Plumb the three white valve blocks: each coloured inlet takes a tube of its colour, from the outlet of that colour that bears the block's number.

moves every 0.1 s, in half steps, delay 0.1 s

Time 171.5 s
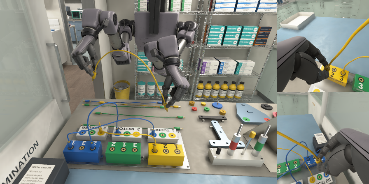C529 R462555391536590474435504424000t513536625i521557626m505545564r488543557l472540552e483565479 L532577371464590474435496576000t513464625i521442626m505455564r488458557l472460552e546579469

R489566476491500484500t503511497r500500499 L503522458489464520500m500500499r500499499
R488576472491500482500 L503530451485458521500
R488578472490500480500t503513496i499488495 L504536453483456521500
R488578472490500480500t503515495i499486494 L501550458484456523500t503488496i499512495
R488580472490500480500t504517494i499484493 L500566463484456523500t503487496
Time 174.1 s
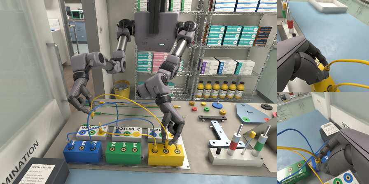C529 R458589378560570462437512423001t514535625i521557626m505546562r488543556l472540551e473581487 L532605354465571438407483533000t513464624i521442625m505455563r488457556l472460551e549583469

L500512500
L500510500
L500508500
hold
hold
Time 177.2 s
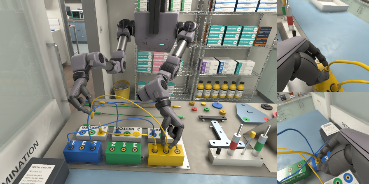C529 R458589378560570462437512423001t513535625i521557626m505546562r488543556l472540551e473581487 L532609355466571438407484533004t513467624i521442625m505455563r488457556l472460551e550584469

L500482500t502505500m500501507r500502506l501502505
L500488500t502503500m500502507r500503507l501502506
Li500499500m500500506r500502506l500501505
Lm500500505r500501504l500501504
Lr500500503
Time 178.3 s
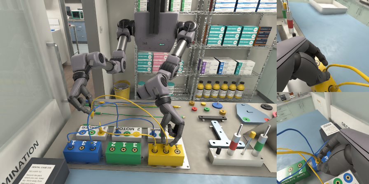C529 R458589378560570462437512423001t513535625i521557626m505546562r488543556l472540551e473581487 L532606354466570438407485533004t515467624i522439625m505457575r489460566l473463559e549583469

L498504501t500496500i500504500
L500508500t500496500i500504500
L502512501t500495500i500504500
L502516501t500501500i500504500
Rt504511497 L502520501t500493498i499505498m500500499
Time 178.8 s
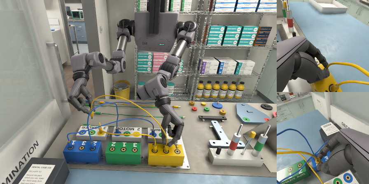C529 R458589378560570462437512423001t513535625i521557626m505546562r488543556l472540551e473581487 L532607355466570437407485533000t515463625i521444625m505457575r489460566l473463559e549584470

L503524503t500492497i500506498m500500498r500500499l500499499
L502528506t500490497i500504498m500500497r500500498l500499498
L502534508t499491497
L502538508i500506497m500500498r500500498
L502542508t499491497i499508497l500500499
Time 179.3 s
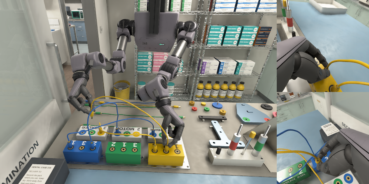C529 R458589377560570462437512423001t513535625i521557626m505546562r488543556l472540551e473581487 L533608354466569436407485534000t517462624i521443625m505457572r489460564l473462558e550585470

L503544510t499489497i499509497m500500498r500500498l500500499
L503538510t499487496i499510496
hold
Lt499484495i499512496m500500499r500499499l500500499
hold
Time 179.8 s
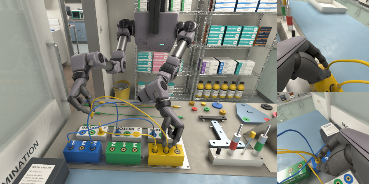C529 R458589377560570462437512423001t513535625i521557626m505546562r488543556l472540551e473581487 L533610354466569436407485534000t518464625i521444625m505457569r489460562l473462556e550586471

L502534508t499482494i499514495m500500499r500499499l500500498
L502526508t499481493i499515494m500499498r500500499l500499498
L502516506t500480493i499515493r500500498
L501508504t500479492i499516492m500500497r500499498l500499498
L501500502t500478492i498517492m500500497r500499497
L500490500l500499498
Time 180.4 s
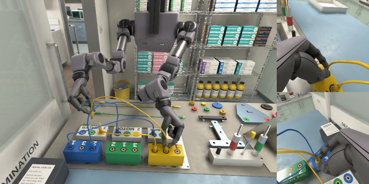C529 R458589378560570462437512423001t513535625i521557626m505546562r488543556l472540551e473581487 L532609354466570437407485534000t516463625i521446624m505456566r488458559l473461553e550585470

L500484500i499515493m500499498r500499498l500499498
L501486498t502481492m500499498r500499498
Lt502487495i499512495
Lt503492497
Lt502494498i499508497m500500501r500501501l500500501
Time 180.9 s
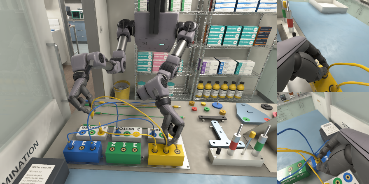C529 R458589378560570462437512423001t513535625i521557626m505546562r488543556l472540551e473581487 L533607354466571438407485533000t513455622i521449623m505455563r488457556l472460551e549583469

Lt503493498i499507497
Lt503492497i499508496
R500496500500502500500 Lt503495498i499505497m500501502r500500501l500501501
R502490501 L500504500t503505500i500497500m500501505r500501505l500502503
R507484504500504500500 Lt503514502i501489502m500502508r500500506l501502506
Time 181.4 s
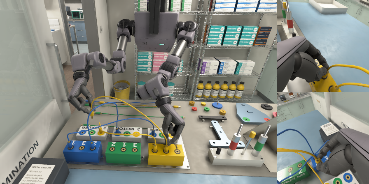C529 R458589378560570462437512424001t513535625i521557626m505546562r488543556l472540551e473581487 L533607354466570438407485533000t512455622i521449623m505456565r488458557l472460553e549583469

R510478506500508500500 Lt502516502i501487502m500501508r500501506l501502506
R510474508500510500500 L500500500t501514502r500501505
R512474507500508500500 L501496502l500500502
R512476505500508500500 L504490507t500502500r500501502
R510474506500508500500 L508484512
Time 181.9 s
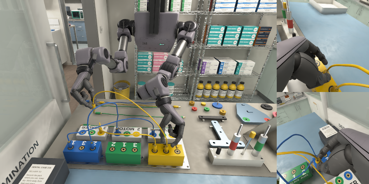C529 R461583379557570458432512428001t513535625i521557626m505546562r488543556l472540551e477581487 L533606354466570437407485533011t515472624i522436625m505457574r489460566l473463559e549583469

R510472508500508500500 L515470523507500494500
R512474507500508500500 L521456532515500488500
R512474505500508500500 L525436539528500480500
R512474505502508499500 L528420540537500475500
R512472505500508500500 L521402538539504475500
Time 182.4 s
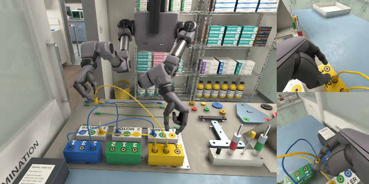C529 R463576381554570454427513433001t513535625i521557626m505546562r488543556l472540551e481581486 L538596362474581448406490532011t515472624i522435625m505457574r489460566l473462559e548583470

R512472505500508500500 L508394531533510476500
R512474507500508500500 L491388519522518484500
R510472508500508500500 L472390504509526494500
R510474506500508500500 L461394492498532501500
R512476505500508500500 L458400489493532504500
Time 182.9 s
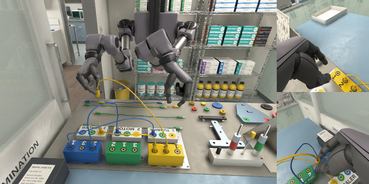C529 R466569383550570450422512439001t513535625i521557626m505546562r488543556l472540551e486579485 L536569368479592467410495544011t515472624i522435625m505457574r489460566l473462559e544567463

R509482504500506500500 L466420491493526504500
R505488505 L478444494495518504500
R503494503500502500500 L487472497498510501500
hold
hold
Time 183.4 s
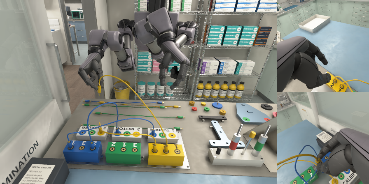C529 R468565383548570448419512442001t513535625i521557626m505546562r488543556l472540551e489577484 L530554366472591468419496559011t515472624i522435625m505457574r489460566l473462559e543557460

L500500500
hold
hold
hold
R500502500
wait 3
B498501502
B492505514
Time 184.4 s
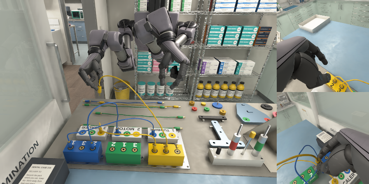C529 R468566383548570448419512442001t513535625i521557626m505546562r488543556l472540551e489578484 L530554366472590468419496559011t515472624i522435625m505457574r489460566l473462559e542557460

B481511532
B471517550
L507502502 B464520560
B463520562
B468518553
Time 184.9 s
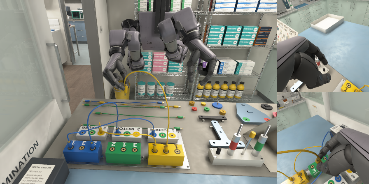C529 R492566384553570453426512434001t513535625i521557626m505546562r488543556l472540551e507577487 L555554373476590465414496550011t515472624i522435625m505457574r489460566l473462559e563557470

B477513539
B489506519
hold
hold
L499498498500500500500
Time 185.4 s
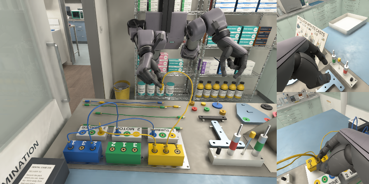C529 R526566389559571461435512425001t513535625i521557626m505546562r488543556l472540551e523578492 L590554387480590462408496538011t515472624i522435625m505457574r489460566l473462559e580557481

L502500501
hold
hold
hold
R485510498500512500500 L491510496500510500500
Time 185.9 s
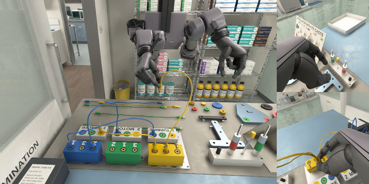C529 R525566389559570461435512425001t513535625i521557626m505546562r488543556l472540551e522578492 L589554386480590462408496538011t515472624i522435625m505457574r489460566l473462559e580557481

R465522495501524498500 L479520493500522500500
R444540492503540497500 L468534488500534500500
R430554488501550498500 L460544484500542500500
R433580489501554498500t503512496 L455550481500548500500
R444600491501550498500t503515496i499487495 L454550482500550500500
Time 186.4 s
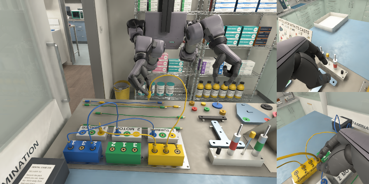C529 R512575386546570446416515447001t513535625i521557626m505546562r488543556l472540551e521581494 L582561384471590469421496561011t515472624i522435625m505457574r489460566l473462559e579561482

R457614493504542499500t504516495i499485494 L454548484500550500500
R467618494502534499500t504518494i498483493 L455548481498548501500
R481612497500524500500t504512496i499488495 L458544482499544502500
R491600498500512500500t504510497i499489496 L465538487501538502500
R498570499500504500500 L476526490500526500500
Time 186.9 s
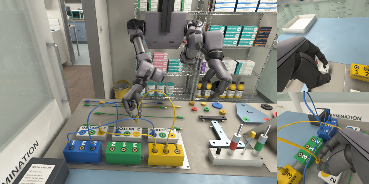C529 R503603384529571435405516475000t512536625i521557626m505546562r488543556l472540551e519589499 L570573380461590483452496588011t515472624i522435625m505457574r489460566l473462559e581565483

R500544500500502500500t504511497 L485516492500516500500
R500520500 L491506496498508501500
hold
hold
hold
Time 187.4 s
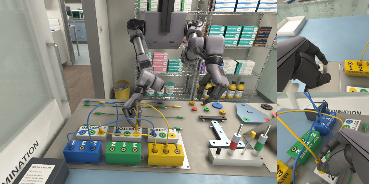C529 R503612384528571435404516476001t513536625i521557626m505546562r488543556l472540551e518592501 L567576379459590487462496592011t515472624i522435625m505457574r489460566l473462559e582565483

hold
hold
hold
R500498500 L499500498
hold
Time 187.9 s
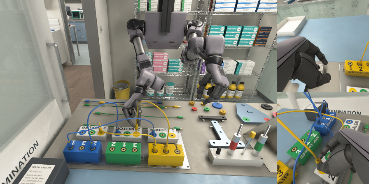C529 R503611384528571435404516476001t513536625i521557626m505546562r488543556l472540551e518591501 L567576379459590487462496592011t515472624i522435625m505457574r489460566l473462559e582565483

hold
hold
R499506498
R499512498
R499516498
R500516500
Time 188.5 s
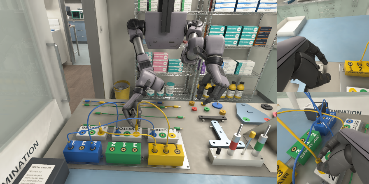C529 R503612384528571435404516476001t513536625i521557626m505546562r488543556l472540551e518591501 L567576379459590487462496592011t515472624i522435625m505457574r489460566l473462559e582565483

R500516500
R498514501
R500510500
R500508500
Rt504512496
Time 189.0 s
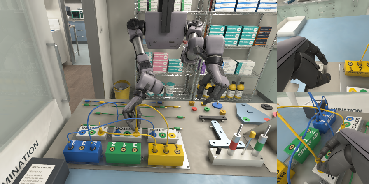C529 R503616384528571435404516476001t513536625i521557626m505546562r488543556l472540551e518592501 L567576379459590487462496592011t515472624i522435625m505457574r489460566l473462559e582565483

Rt503511497i499489496
Rt503513496i499487495
Rt503515495i499485494
Rt504518494i499482493
R500504500t504520493i498481492
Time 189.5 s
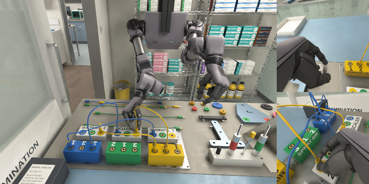C529 R503616384528571435404516476001t513536625i521557626m505546562r488543556l472540551e518592501 L567576379459590487462496592011t515472624i522435625m505457574r489460566l473462559e582565483

R500506500t504522492i498479490
hold
hold
R499510502t506525490i498478489
R499514502t506527489i498476488
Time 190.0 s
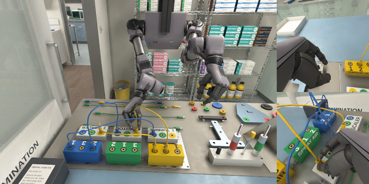C529 R503616384528570435404516476000t512536625i521556626m505546562r488543556l472540551e518592501 L567576379459590487462496592011t515472624i522435625m505457574r489460566l473462559e582565483

R499516502i498475487
R499520504
R499518502
R499520504
R499522504
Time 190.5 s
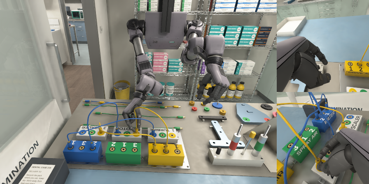C529 R503618384528570435404516476000t513536625i521556625m505546562r488543556l472540551e517593502 L567576378459590487462496592011t515472624i522435625m505457574r489460566l473462559e582565483

R499526504
hold
hold
hold
R501514504t502515496i499487495
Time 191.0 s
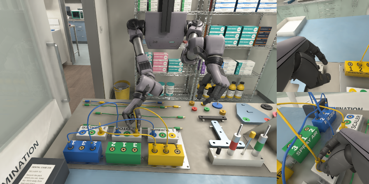C529 R502618384529569434404516476000t514535625i521555625m505546562r488543556l472540551e517593502 L567576378459590487462496592011t515472624i522435625m505457574r489460566l473462559e582565483

R501506502t499500500i500499500
R502500499t500499500i500501500
R501494498
R501486498501500502500t501500499i500501499
R501480498499500502500t501499500
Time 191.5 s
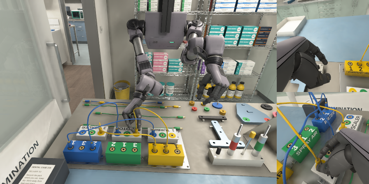C529 R503618384528571435404516476004t513533625i521558626m505546562r488543556l472540551e517593501 L567576379459590487462496592011t515472624i522435625m505457574r489460566l473462559e582565483

R501478496t501495500i501504500m500500501
R501482496499500502500t501494500i500507500m500499505r500498505l500499504
R501488498t501496499i501506500m500498507r500499505
Ri500503500m500498507r500499505l500499504
Rt501501500m500499507r500499505l500499505
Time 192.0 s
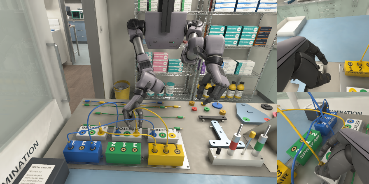C529 R503613383527571435404514476011t514528624i522564625m505544568r488541560l473539554e518591501 L567576379459590487462496592011t515472624i522435625m505457574r489460566l473462559e582565483

Rm500500505r500499505
Rt500502500i500499500m500500504r500499504l500499504
Rt500505500i500496500
Rt500505500i500496500
Rt500505500i499495500
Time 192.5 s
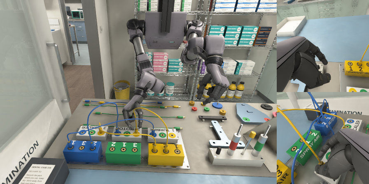C529 R503614383527571435404514476007t515531624i522562626m505543574r489540566l473538559e518591501 L567576379459590487462496592011t515472624i522435625m505457574r489460566l473462559e582565483

Rt500505500i499495500
Rt500505500i500495500
Rt500504500i499495500
Rt500505500i499495500
Rt500500499i499495500
